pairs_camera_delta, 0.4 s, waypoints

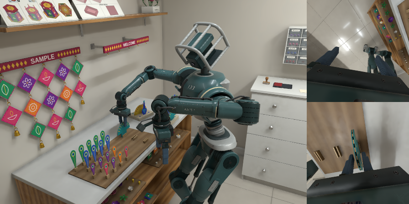R -210 157 1703, 3 93 37, -88 -15 46, 24. L 34 202 978, 3 93 37, -19 -36 91, 110. Base. Camera 1632, -3 -93 -37

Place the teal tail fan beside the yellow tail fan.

R: position x=-1 y=+3 z=+2 rotation rx=-0.1 ry=-0.2 rz=-0.6 | L: position x=+0 y=-1 z=+0 | base forward=+0 left=+0 turn_left=+0.0
